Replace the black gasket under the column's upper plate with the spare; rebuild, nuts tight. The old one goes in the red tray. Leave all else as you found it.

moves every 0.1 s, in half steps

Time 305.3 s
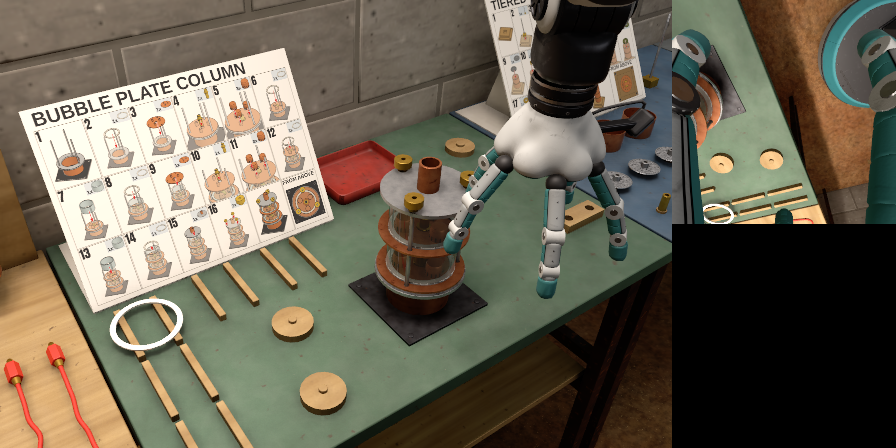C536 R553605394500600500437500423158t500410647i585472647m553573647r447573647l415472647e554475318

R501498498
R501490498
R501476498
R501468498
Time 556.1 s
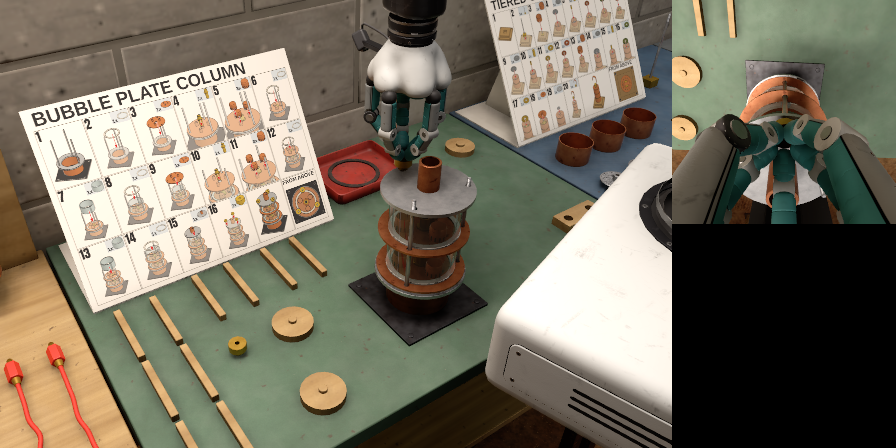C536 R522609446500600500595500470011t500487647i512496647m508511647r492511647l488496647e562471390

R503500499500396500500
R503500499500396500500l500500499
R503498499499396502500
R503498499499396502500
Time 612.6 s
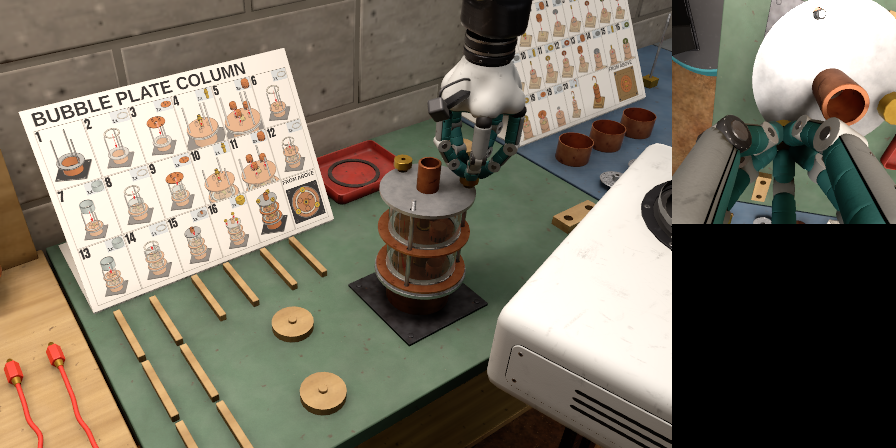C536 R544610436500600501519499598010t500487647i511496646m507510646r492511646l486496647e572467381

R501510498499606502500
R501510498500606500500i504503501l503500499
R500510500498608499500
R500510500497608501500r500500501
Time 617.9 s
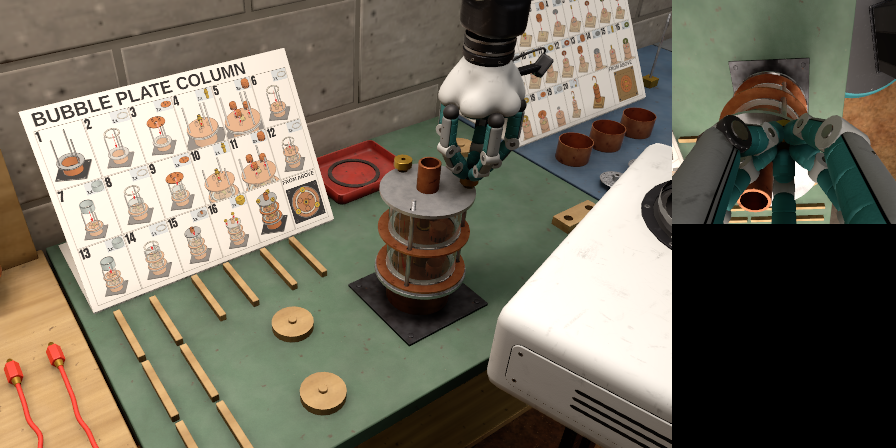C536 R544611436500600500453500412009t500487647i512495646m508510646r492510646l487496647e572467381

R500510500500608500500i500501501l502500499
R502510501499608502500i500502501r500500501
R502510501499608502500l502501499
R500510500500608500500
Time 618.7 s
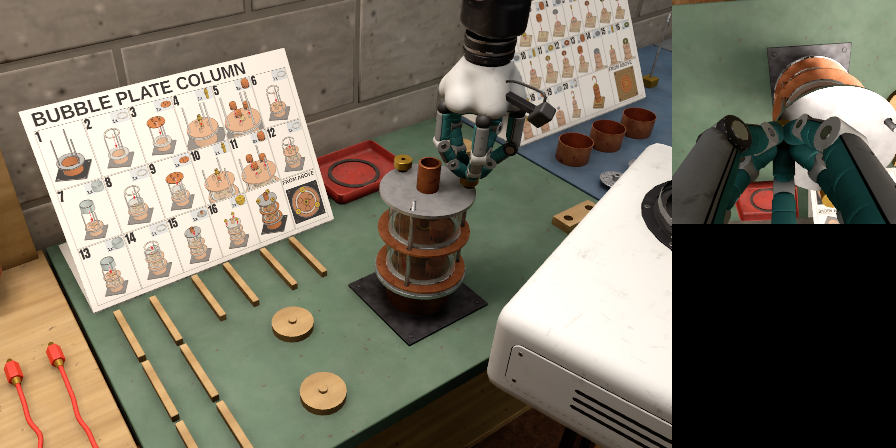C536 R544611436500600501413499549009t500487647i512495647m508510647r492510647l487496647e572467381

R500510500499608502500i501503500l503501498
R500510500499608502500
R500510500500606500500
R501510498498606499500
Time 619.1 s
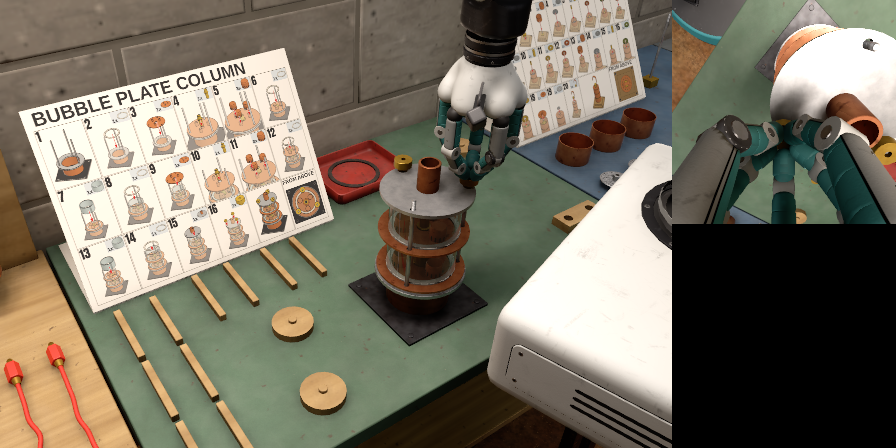C536 R544611436500600501464499593009t500487647i512495646m508510647r493510647l487495647e572467381

R501510498497608501500
R501510498499608502500i502503501l504502499
R501510498500608500500
R500510500500608500500
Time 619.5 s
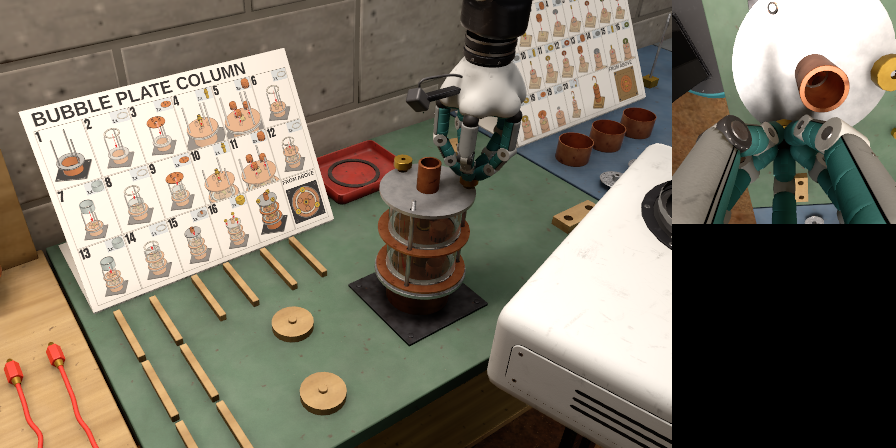C536 R544611436500600501542499591010t500487647i512497647m508510647r493510647l487496647e572467381

R500510500499606502500m499501500
R500510500499606502500
R500510500499608502500r499500500l504501498
R500510500499608502500
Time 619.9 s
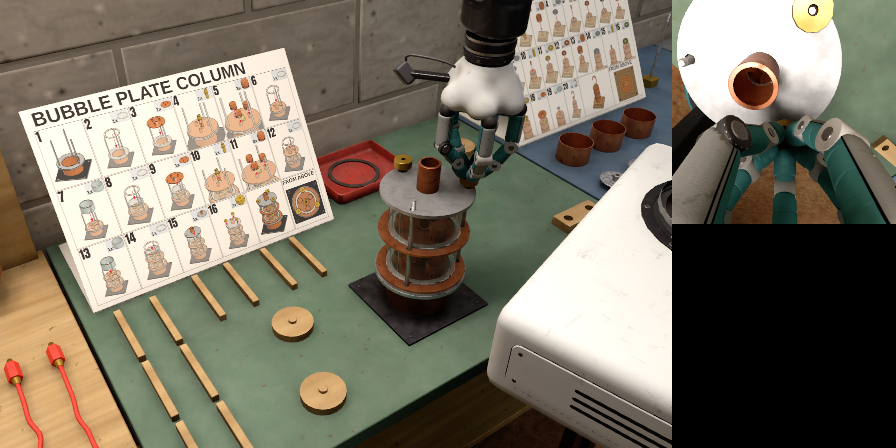C536 R544611436500600501597500525010t500487647i512497647m508511647r493511647l488496647e572467381

R500510500499608502500
R502510501500608500500i501501500
R502510501500608500500i501500500
R502510501500606500500m498500500
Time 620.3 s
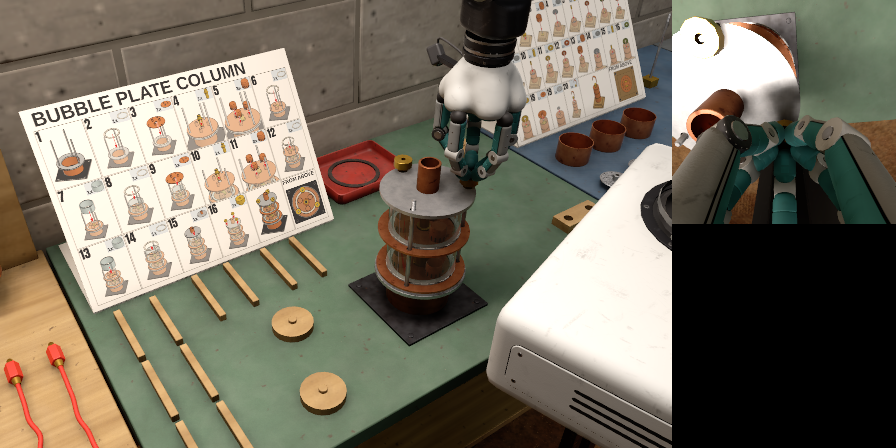C536 R544611436500600501586501448010t500487647i512497646m508511647r493511646l488496647e572467381

R502510501499594502500r498499501
R502510501499556502500i500499500
hold
Rm498500500
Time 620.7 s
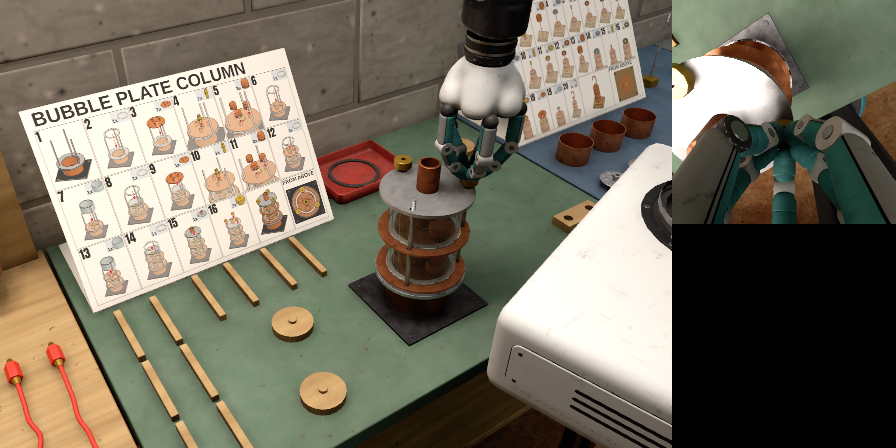C536 R544611436499600500564501423009t500487647i512496646m508510647r493510647l488496647e572467381

hold
R500508500
R502500501
R502494501500488500500
R500494500500448500500m499500500r498500500l502501499
R500496500500412500500m501500500r500500499l499500500
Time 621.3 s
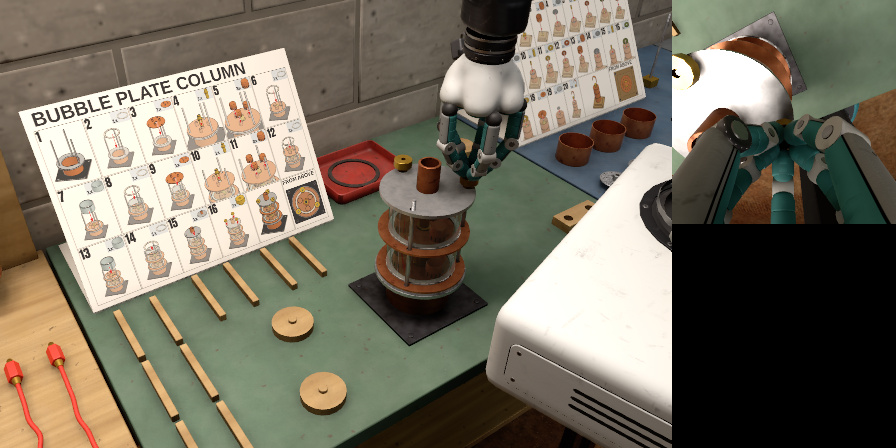C536 R544610436499600500576500435010t500487647i512496646m507511647r491511647l489496646e572467381

R503498499502400501500r501500499
R503498499502396501500
R503498499500396500500
R502500501501396498500
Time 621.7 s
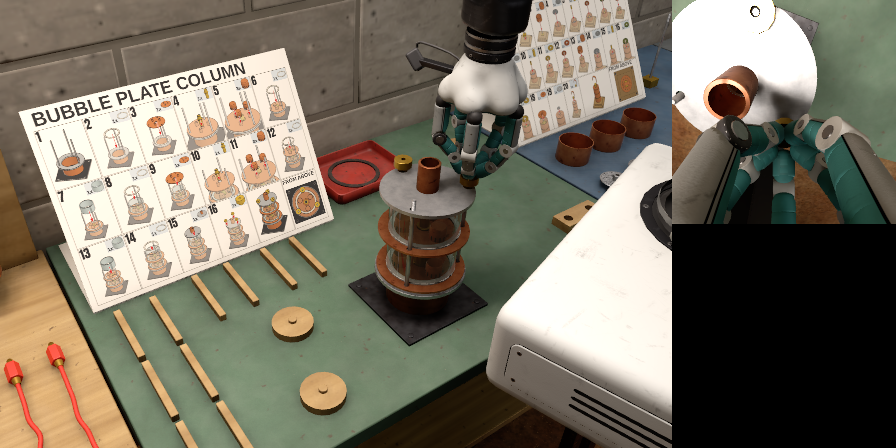C536 R544610436499600500600501507010t500487647i512496646m508511647r492511647l488496646e573467380

R502500501500396500500
R500500500500396500500
R500500500500396500500
R503500499500394500500
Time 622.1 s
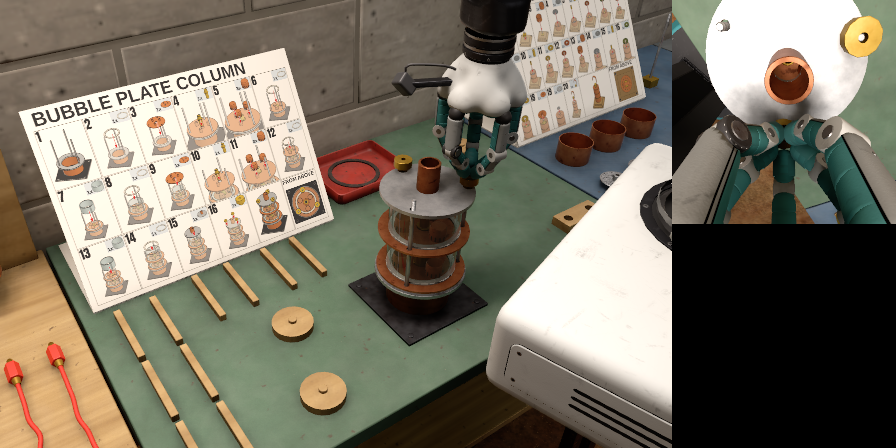C536 R544610436500600500565500576010t500487647i512496646m508511647r492511647l488496646e572467380

R503498499500394500500
R503498499500396500500
R500500500500396500500
R500500500500396500500
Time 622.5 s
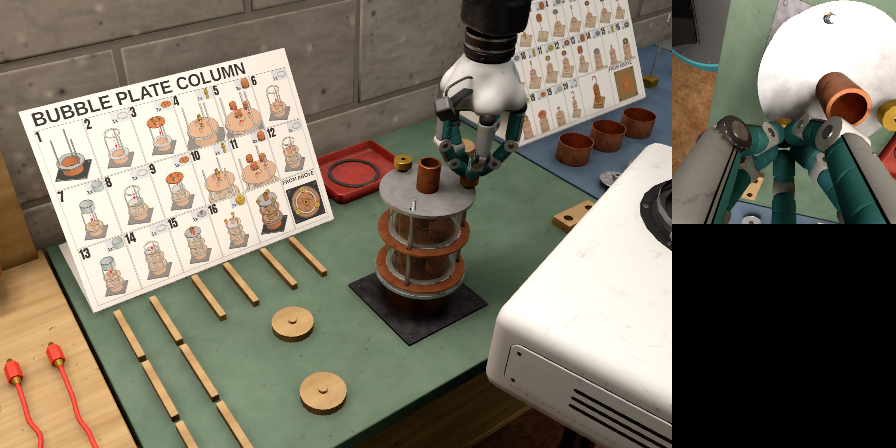C536 R544610436500600500491500600010t500487647i512496646m508511647r492511647l488496646e572467380

R502500501500396500500
R503498499500396500500
R503498499500394500500
R503500499500394500500
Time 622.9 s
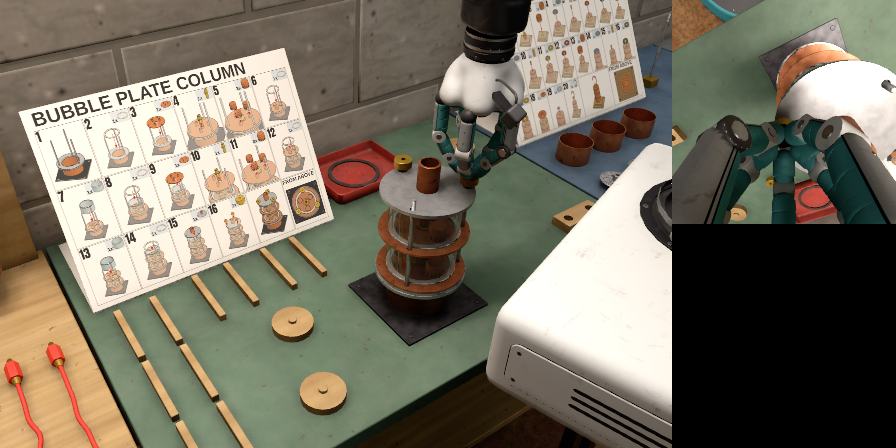C536 R544610436500600500423500563010t500487647i512496646m508511647r492511647l488496646e572467380

R502500501500396500500
R500500500502396501500
R500500500502396501500
R503498499501396498500
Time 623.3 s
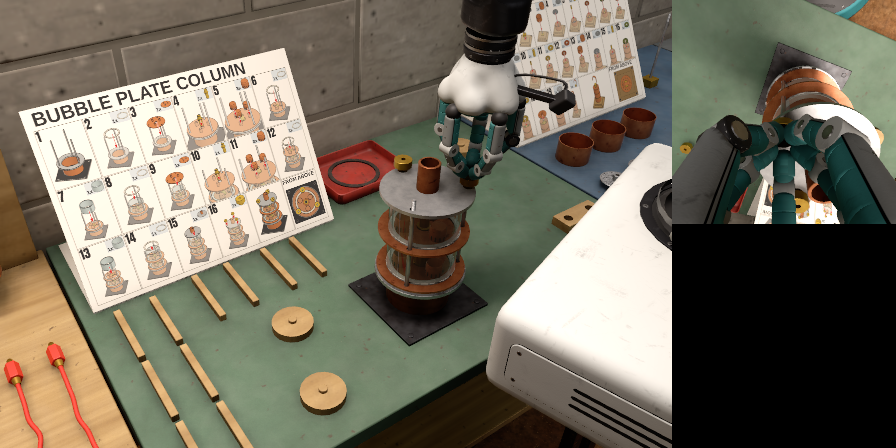C536 R544610436499600500401499490010t500487647i512496646m508511647r492511647l488496646e572467380

R503498499501394498500
R500498500500394500500
R500500500500396500500
R503500499500396500500
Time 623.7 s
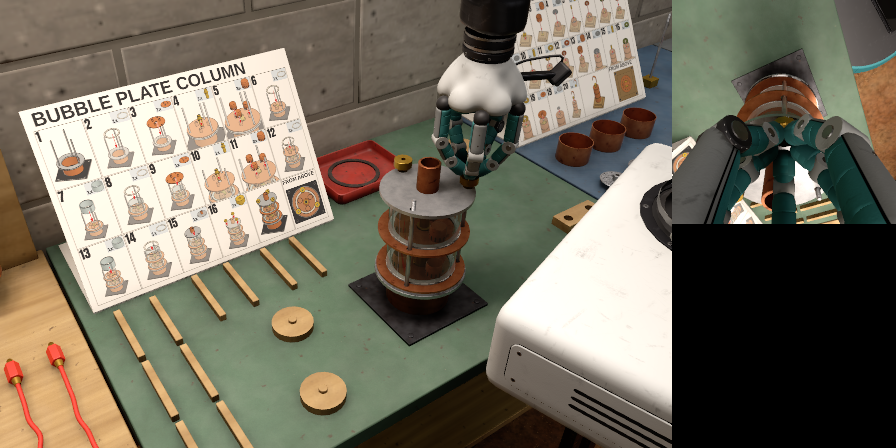C536 R544610436500600500431500428010t500487647i512496646m508511647r492511647l488496646e572467380

R503500499500396500500
R503498499500396500500
R502500501500398500500
R502510501500432500500
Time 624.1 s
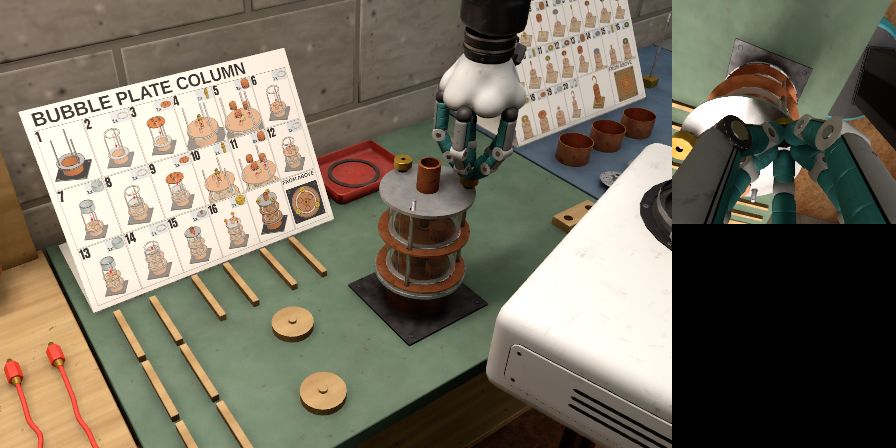C536 R544610436500600500511500401010t500487647i512496646m508511647r492511647l488496646e572467381

R501524498
R501522498502530501500
R503522499500578500500
R502522501499602502500l500500501
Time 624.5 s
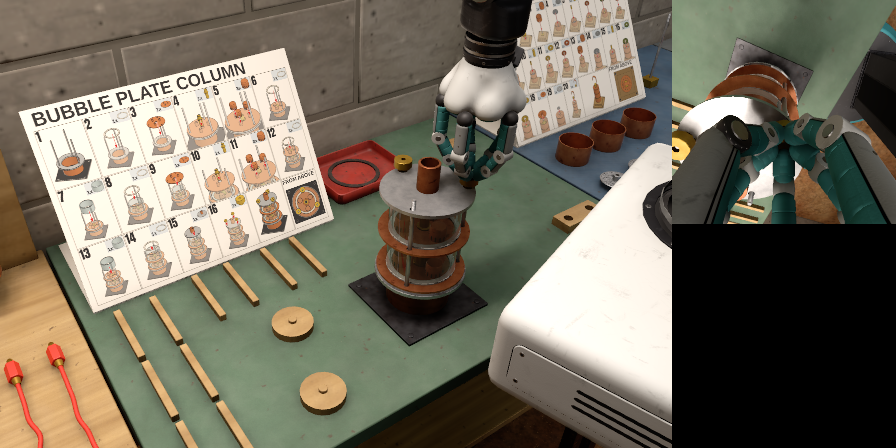C536 R544611436500600501496501400009t500487647i512495646m508510646r492510646l488496646e572467382

R500522500499606502500r500500501
R500522500500606500500i500501501
R500522500498608499500m500501501
R501522498497608501500
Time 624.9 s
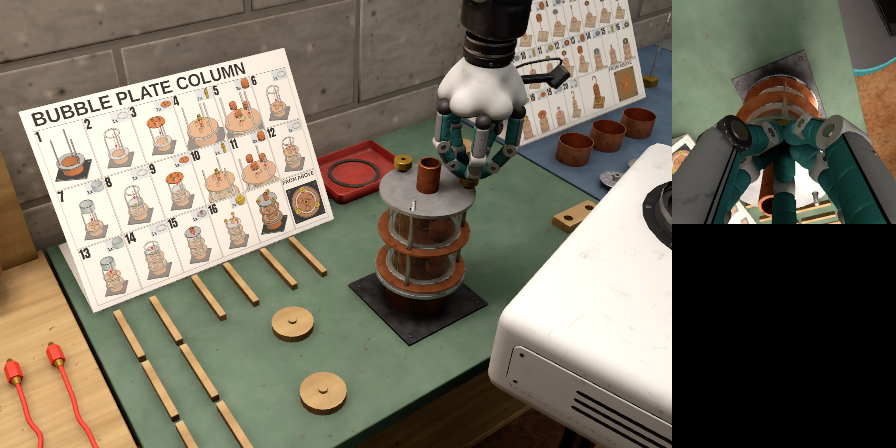C536 R544611436500600501426500433009t500487647i513495646m508510646r493510646l488496646e572467382

R501522498497608501500
R501522498498608499500i500501501r499501501
R501522498498608499500m499502501
R501522498500606500500i500502502m499502502
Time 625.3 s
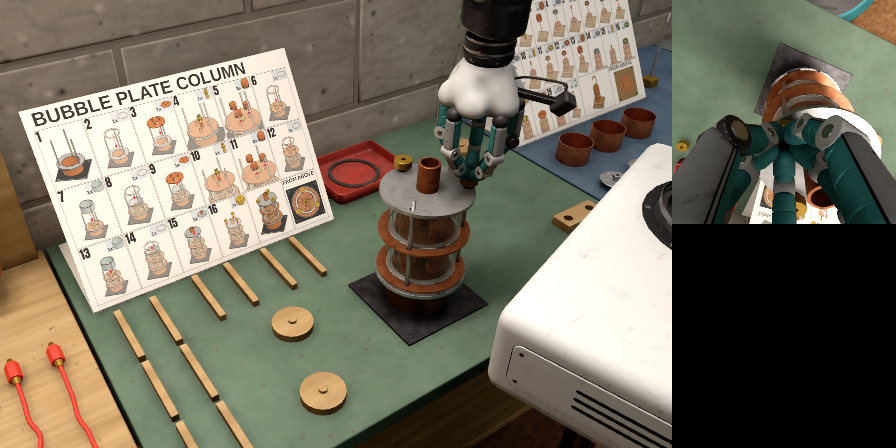C536 R544611436500600501400500496009t500487647i512495646m508509646r493510646l488496646e572467382

R501522498500606500500
R500522500497608501500
R502522501497608501500r499501501l500499501
R502522501500608500500m500503501l500498501
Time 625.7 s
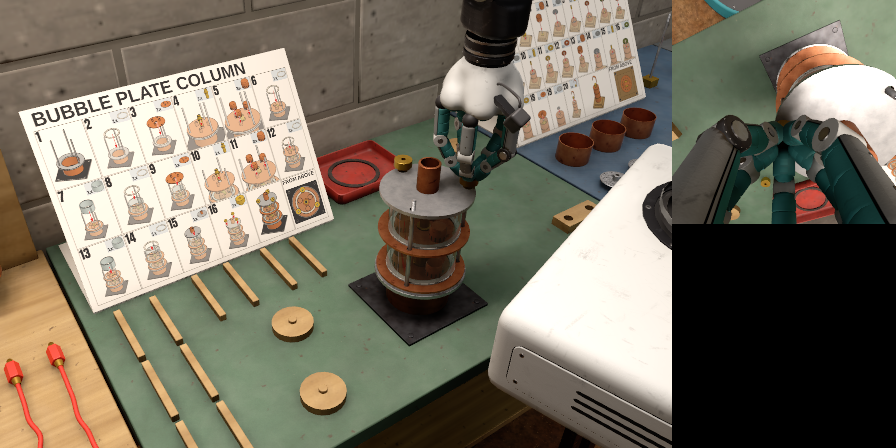C536 R544611436499600501426499568009t500487647i511495647m507509647r492510647l487497647e572467382

R502522501500608500500i502503501
R502522501497608501500i503503501m500504501r499500501
R502522501497608501500
R500522500500608500500m500504501l500496501
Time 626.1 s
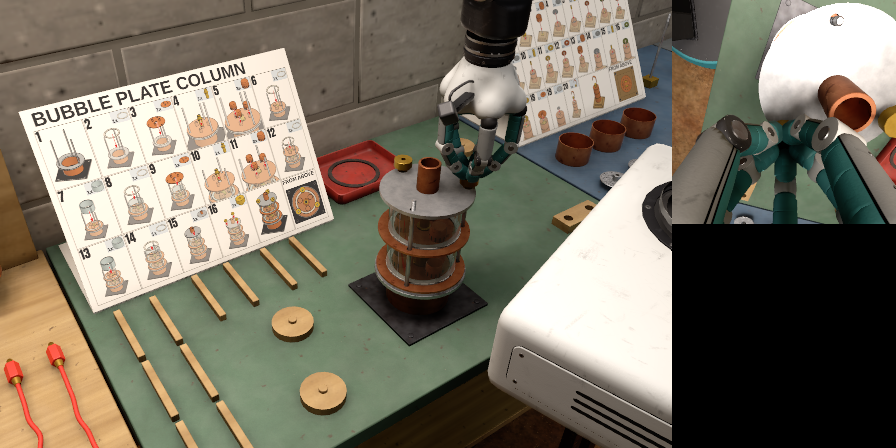C536 R544611436499600500497500600009t500487647i511494647m508509647r494511647l487498647e572467382

R500522500500608500500i504505501l500496501
R500522500499608502500i504506501r497499501l501495501
R501522498497608501500i504505501r496499501l501494501
R499522497497610501500m498499500
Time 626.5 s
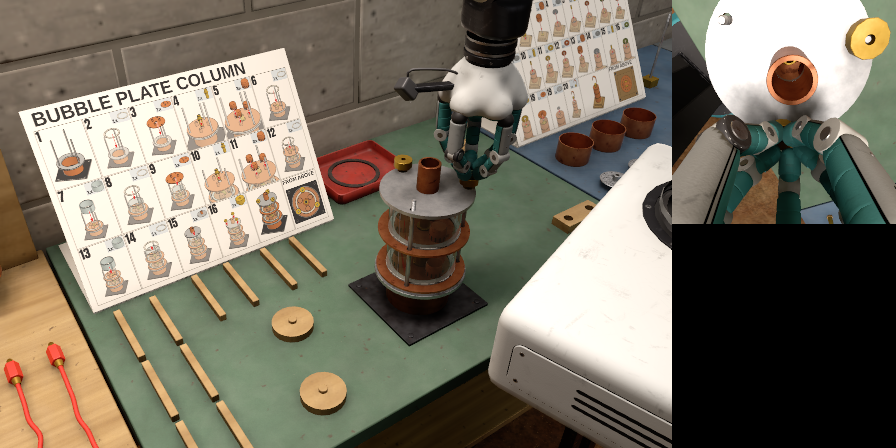C536 R544611436500600501575500566012t500487647i511496646m510513648r497512646l488500646e572467382

R499522497499610502500i505504502m497498499r493499502l500492502
R499520497500608500500r492499503l499491503
R499520497500608500500i507504503m497498498r491499503l498490503
R499520497499608502500r490500503l497491503
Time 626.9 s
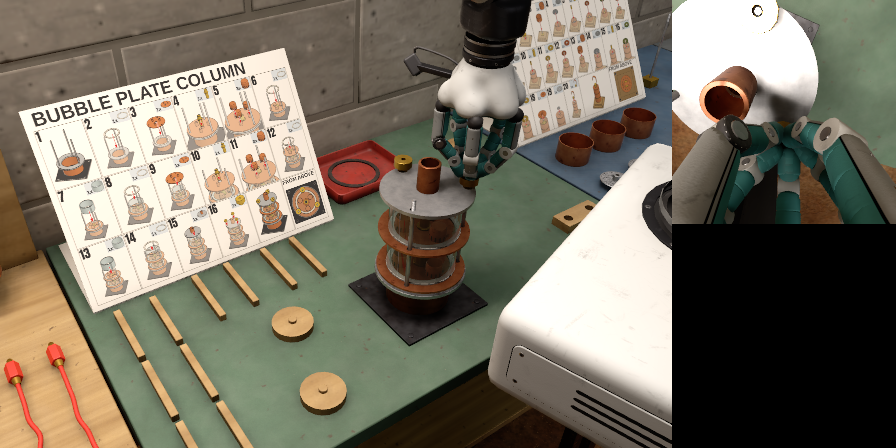C536 R544611436500600501600500502010t500487647i510496645m510512648r498511645l490499645e572467382

R501520498499608502500i508503503r489500503l496490503
R501520498497608501500r488500504l496490504
R500520496497588501500i509503504r487500504l495490504
R500520496498548499500m496500499r487500504l494490504
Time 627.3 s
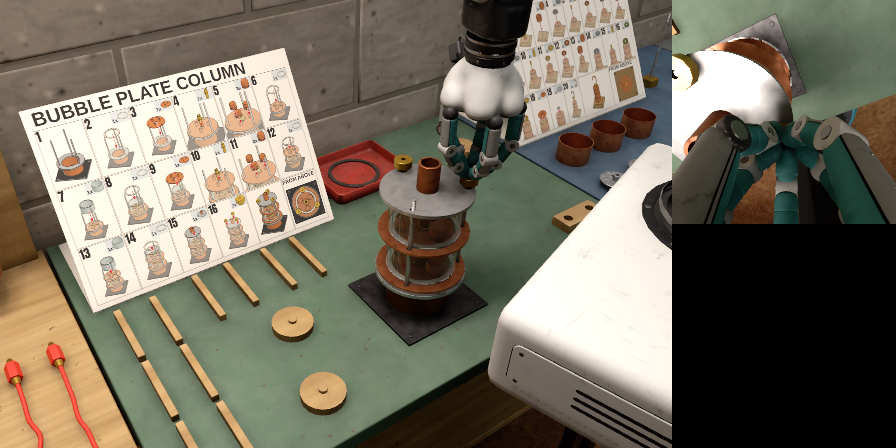C536 R544611437499600501569501427010t500487647i510495645m511510647r496510645l491497645e572467382

Ri509505504r486500504
Ri510505504m495500499r487501504l493490504
Rr486502504
R500514496t500498499i514505504m496503498r484505504l489490504
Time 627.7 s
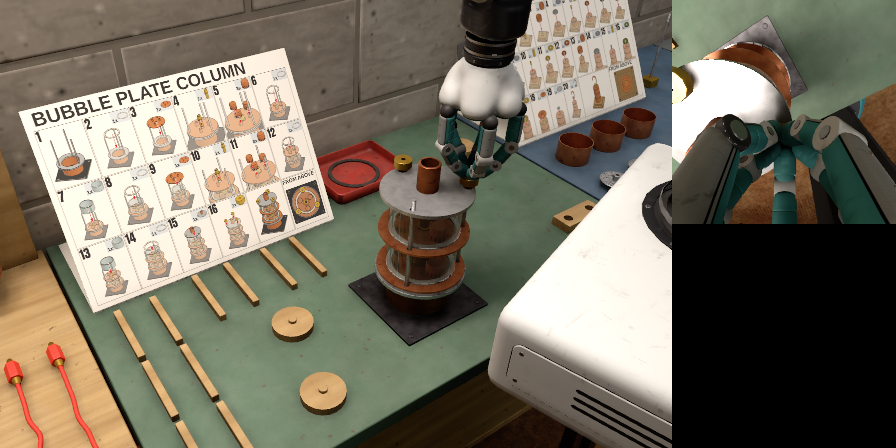C536 R544611436500600501564501423010t500486647i510495646m510510647r494509645l490495645e572467382

R500498496t500495499i519504504m499506498r481509504l484488504
R499472497500500500500t500492499i523501503m503510498r481514503l479489503
R501438503500494500500t500491500i510495500m507509501r491513501l483493501
R501428521500476500500i500494498m506505502r504506499l489499500
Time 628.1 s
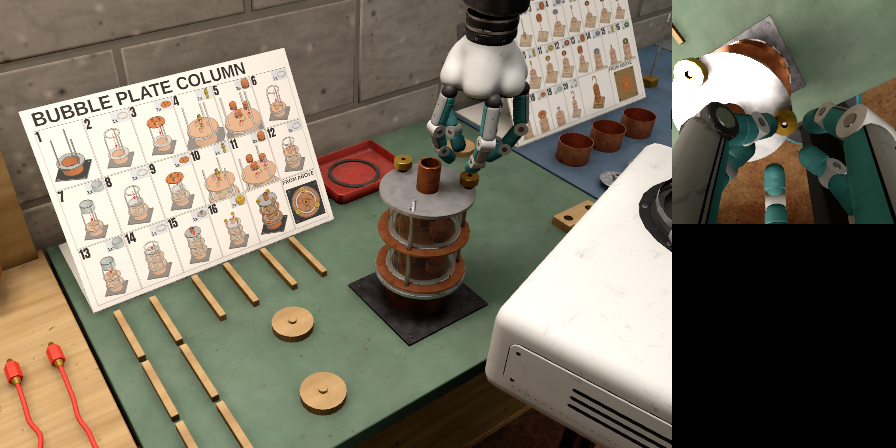C536 R544602437500600501568501426036t500477646i529496648m512520646r476521648l471484648e575466376

R500446552500448500500i495495498r509501498l501506498
R499484579500428500500r508499498l505508498
R497528591500420500500i497499499m501500500l506506499
R497558591500420500500
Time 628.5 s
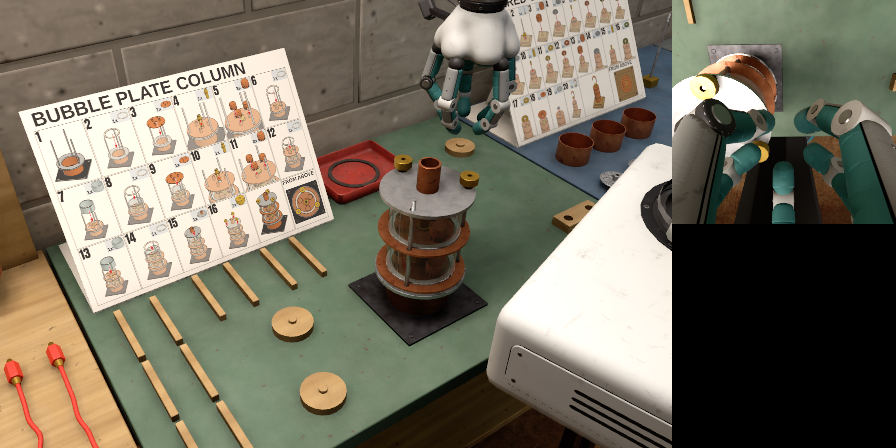C536 R543602454500600500596500472035t500475647i525492647m514520647r484521646l475492647e573468383

R499566588500420500500i499500500r501499500
R500566586502420501500
R498566585502420501500
R500566586503420499500
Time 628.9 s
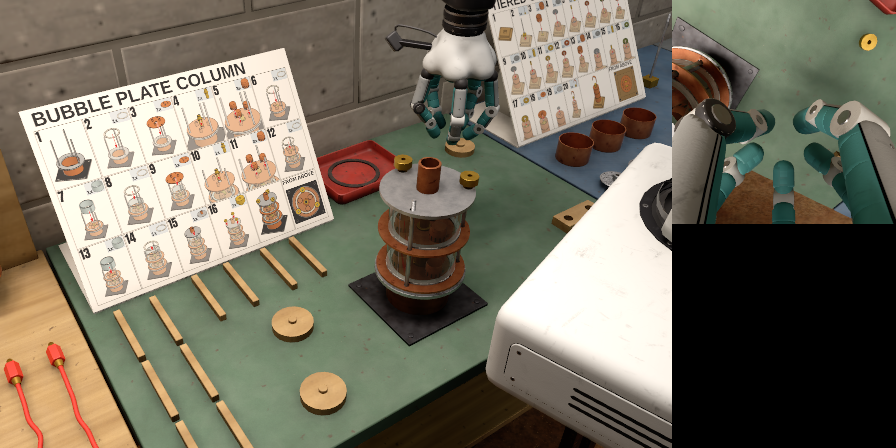C536 R543615470499600499597501524034t500475647i524492647m515520647r485520647l476492647e566478406

R500566586503420499500
R498564585502420501500
R498564585502420501500
R498564585502420501500
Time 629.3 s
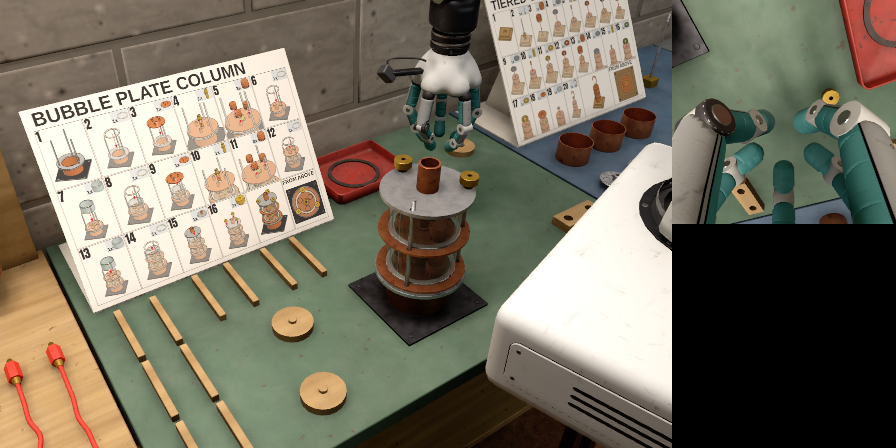C536 R542631492500600499560501580034t500475647i524492647m515520647r485520647l476492647e563493423

R498564582504422502500
R499556572504434502500
R500540552502456501500
R499522531503476499500
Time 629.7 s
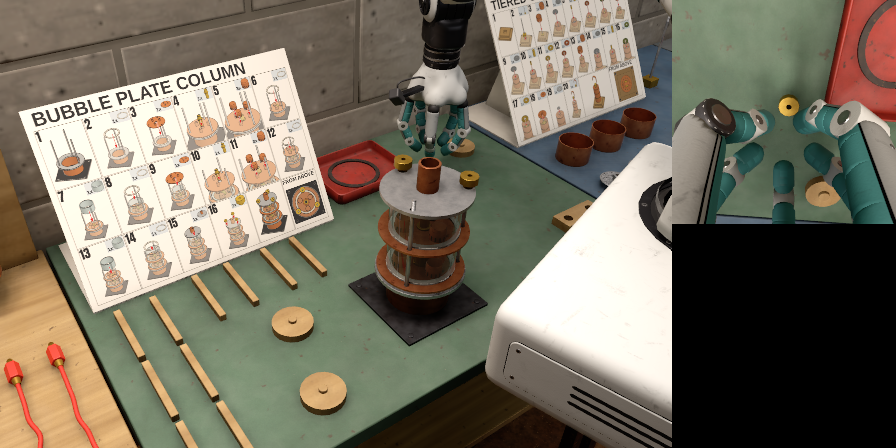C536 R542642506499600499522501598034t500475647i524492647m515520647r485520647l476492647e562508435

R500508513503490499500
hold
hold
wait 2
R499498497
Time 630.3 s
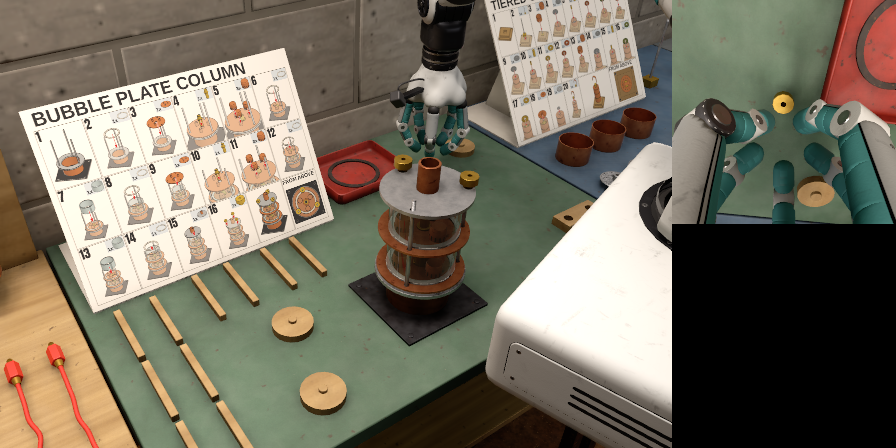C536 R542643507500600500520500598034t500475647i524492647m515520647r485520647l476492647e562510436

R498498495
hold
hold
hold
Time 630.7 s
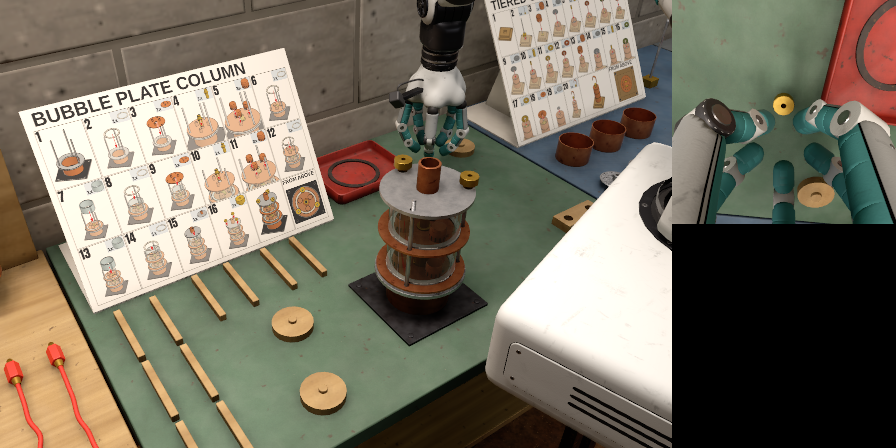C536 R541643507500600500520500598034t500475647i524492647m515520647r485520647l476492647e561510436

R501514498
R501532498
R501552498
R501564498
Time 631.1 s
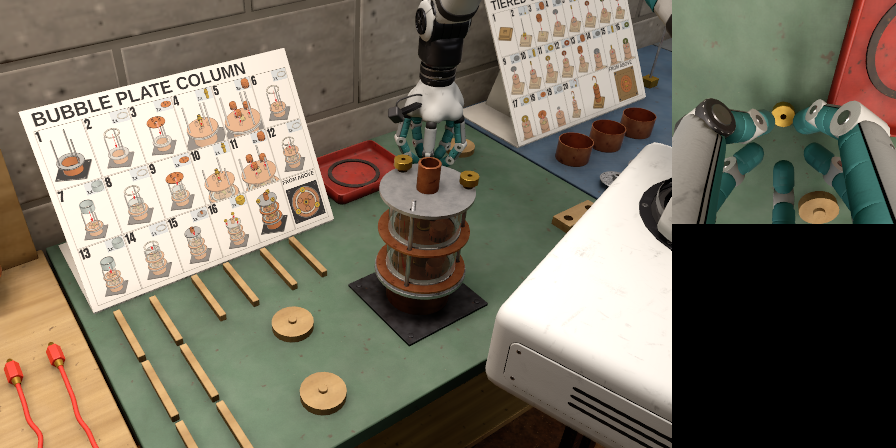C536 R541652507500600500520500598034t500475647i524492647m515520647r485520647l476492647e561514438

R500562496
R499550497
R501534498
R501522498
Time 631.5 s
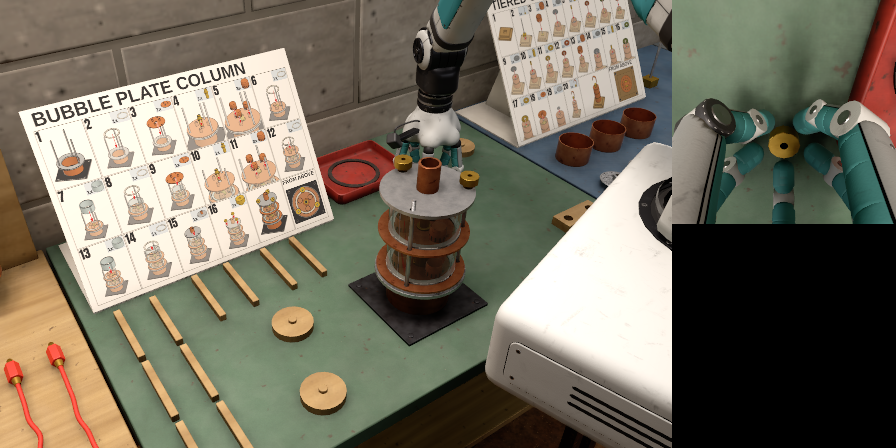C536 R541662507500600500520500598034t500475647i524492647m514520646r485520647l476492647e560523441

R501508498
R500506496
Rm502501501
Rm503502501
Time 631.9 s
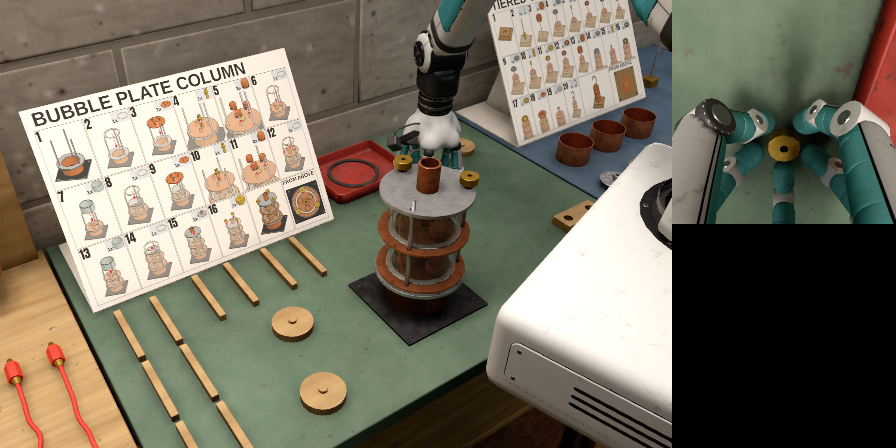C536 R541663507500600501520499598033t500475647i524492647m512519646r485520647l476492647e560523442

Rm504502502
R501498498m504502501
hold
Rt500502500i498501500m501498500r501499500l502501500
Rt500505500i495502500m497496500r503496500l505502500
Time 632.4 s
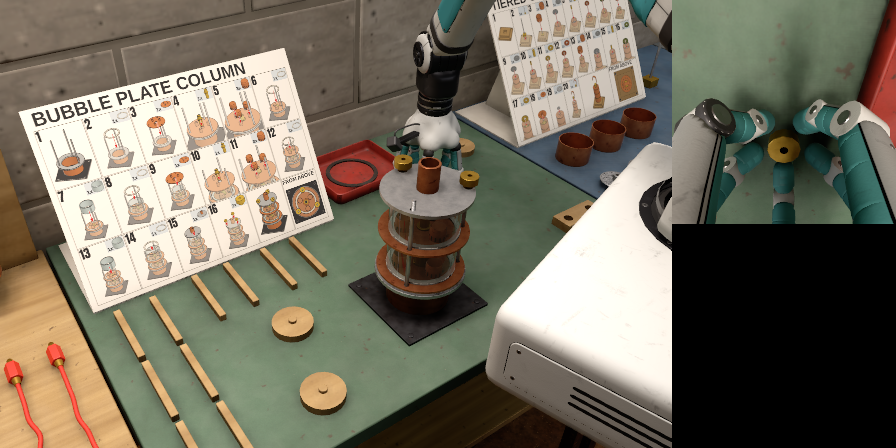C536 R541663507500600500520500598034t500475647i524492647m515520647r485520647l476492647e560524442

Rl505502500
Rt500505500i495501500m496496500r503496500l506501500
Rt500505500i495501500m497496500r503496500l506501500
Rt500505500i495501500m497495500r503496500l506502500
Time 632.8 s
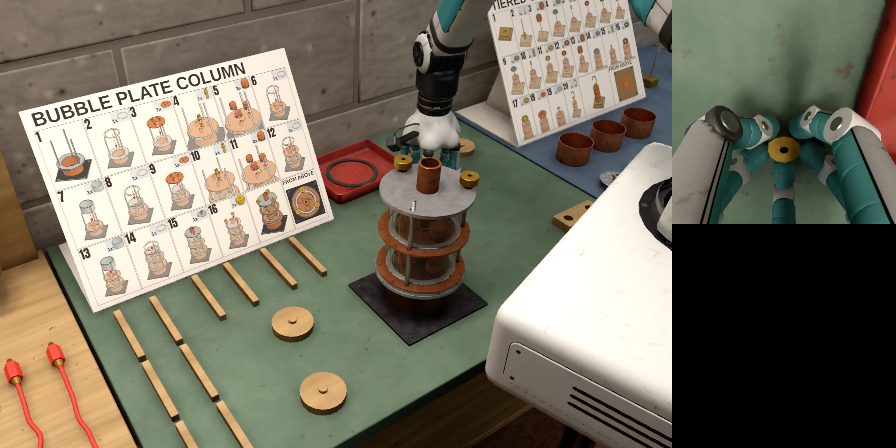C536 R541663507500600500520500598024t500480647i519494647m512516647r488516647l481494647e560524442

Rt500501499i498501499m499498499r501499499l503501499
Rt500504497i494502496m496495496r504495496l507502496
Rt500507496i490503494m493491494r506491494l511503493
Rm494492495
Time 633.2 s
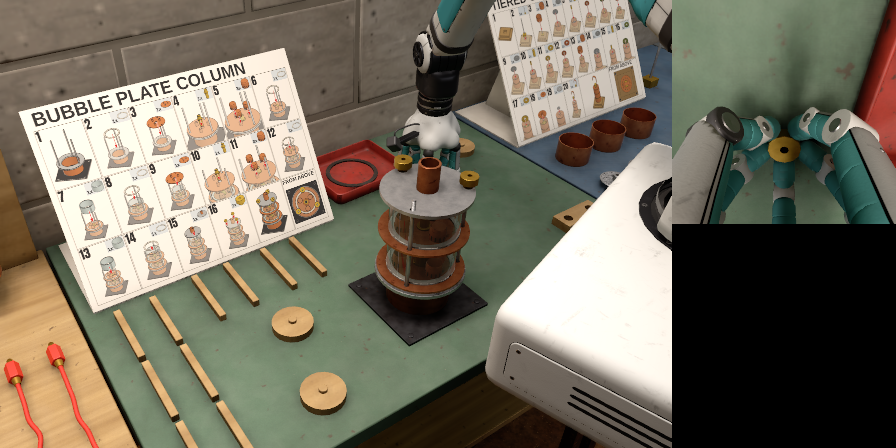C536 R541663507500600500520500598022t500481647i518494647m511515647r489516647l483494647e560524442

hold
Rr506493496l509504495
hold
hold
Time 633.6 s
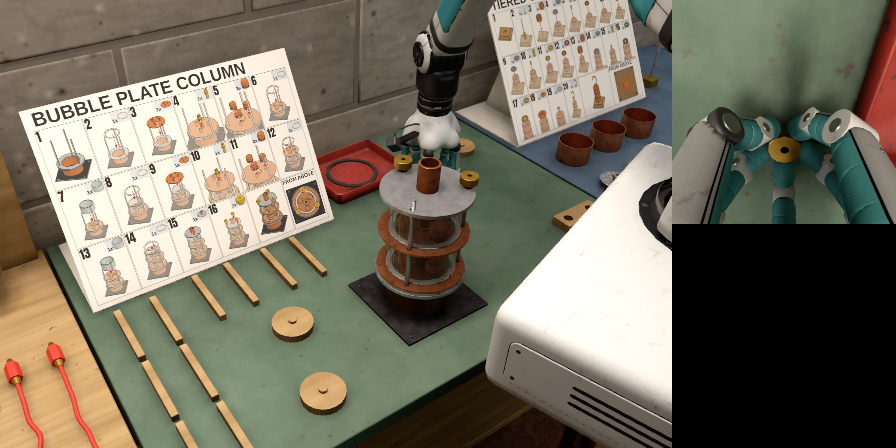C536 R541663507500600500520500598021t500482646i518495647m511515647r489515646l483495647e560524442

R501488498
R501476498
R501452498
R501428498
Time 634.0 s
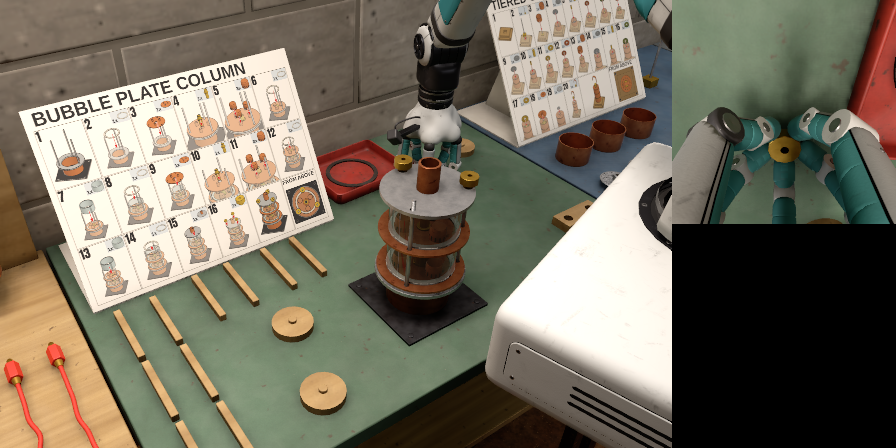C536 R541658507500600500520500598021t500482646i518495647m511515647r489515647l483495647e560520440

R500406496500498500500
R500394491500490500500
R496392478500468500500
R492398460498446499500
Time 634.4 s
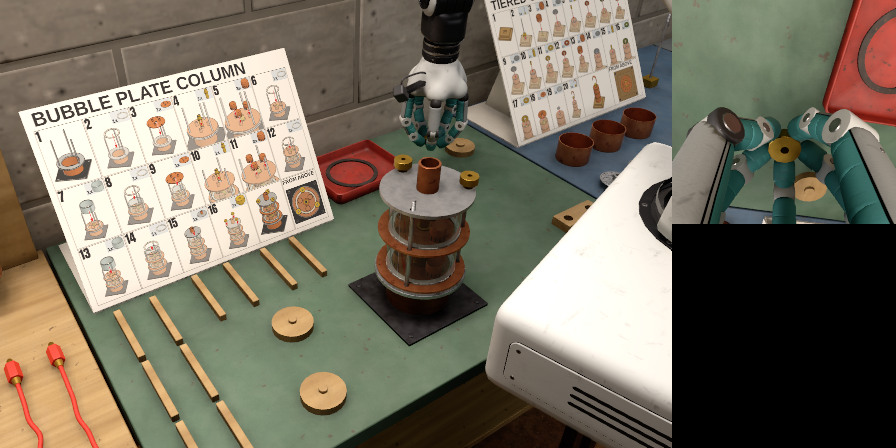C536 R541636505500600501509499600021t500482646i518495647m511515647r489515647l483495647e562504432

R487412439498434499500
R485428420500430500500
R483442408500432500500m493493495r505492495l509502495
R481450402498432499500
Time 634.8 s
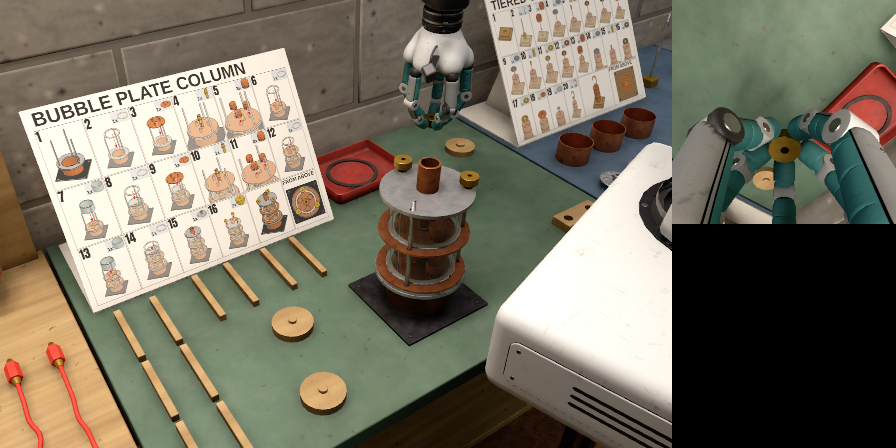C536 R538622492499600501465499594021t500482646i518495647m511515647r489515647l483495647e562488418

R482454400498432499500
R480456399498432499500
R480456399498432499500
R480454399498432499500
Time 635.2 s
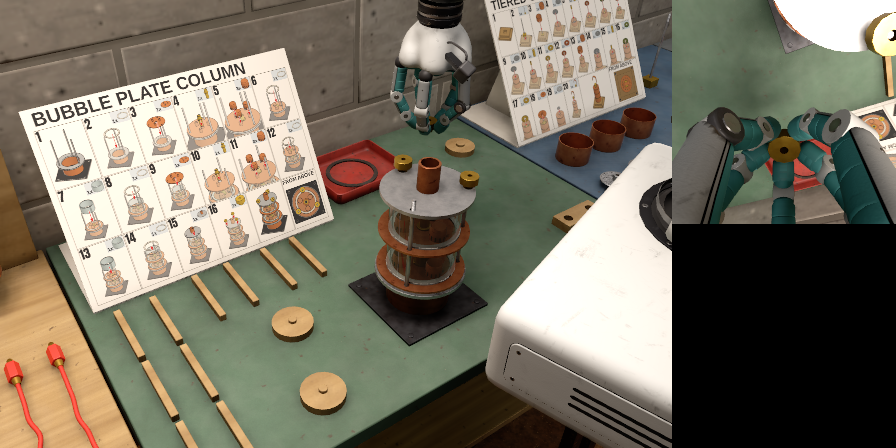C536 R534612470500600501423499564021t500482647i518495647m510515646r489515646l483494647e564476401

R482454400498432499500
R482456400498432499500
R482456400497432501500
R481458402497432501500
